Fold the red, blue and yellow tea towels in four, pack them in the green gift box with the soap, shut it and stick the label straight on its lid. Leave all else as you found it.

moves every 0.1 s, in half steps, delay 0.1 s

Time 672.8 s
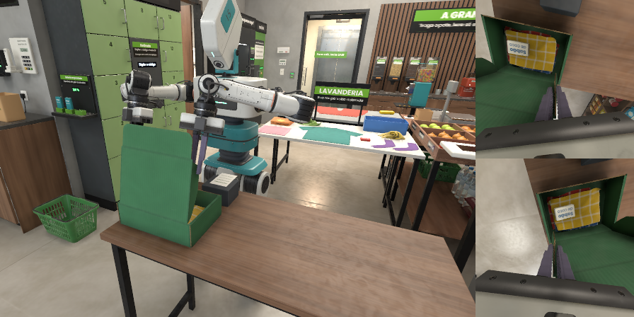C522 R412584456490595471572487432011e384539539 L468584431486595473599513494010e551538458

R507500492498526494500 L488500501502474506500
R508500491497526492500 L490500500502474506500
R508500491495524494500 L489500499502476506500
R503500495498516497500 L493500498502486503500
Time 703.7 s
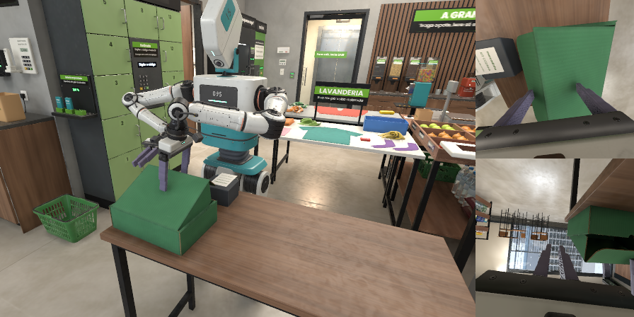C522 R397606495467526409593495465020e362558593 L446604455485598512461505408110e528552459

L499506496492500503500
L499506496492500503495
L498508494492500503500
L499506496492500503500
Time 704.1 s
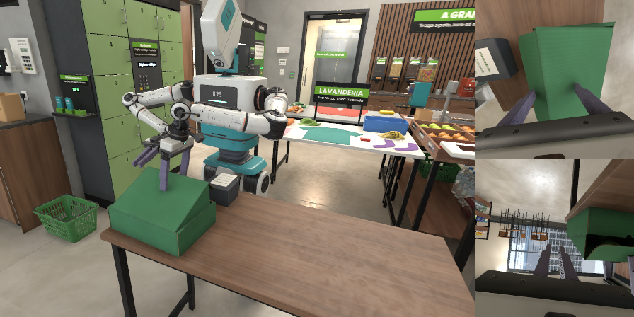C522 R397606495467526409593495465020e362558593 L445605454482598505461498408102e531552459

hold
L499502498
hold
hold
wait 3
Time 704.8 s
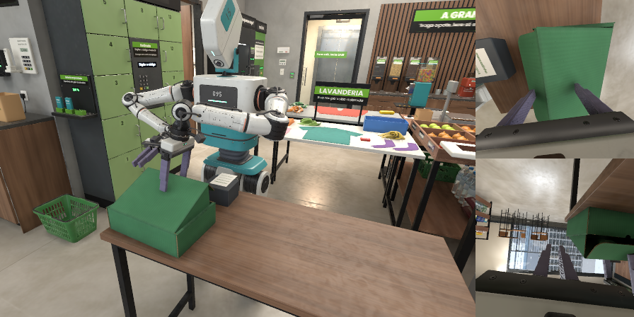C522 R397606495467526409593495465020e362558593 L445606453481598504461496408102e531553459

R514494492507492509504
R528488483513486520508
R532484483517484525500e500478464
R532484483517484525512e497472464
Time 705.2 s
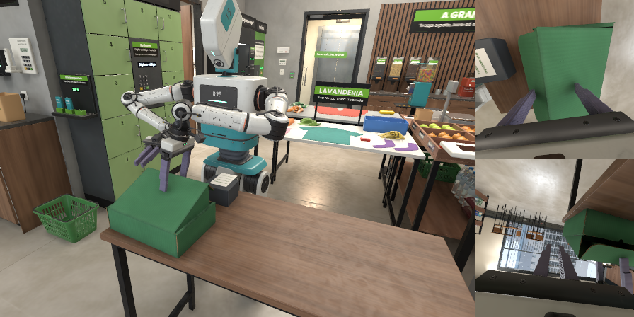C522 R401604493471529409596506471020e361556591 L445606453481598504460496408102e531553459

R531486481516482523500
R531486481516482523504
R531484481517484525500
R532484483517484525504
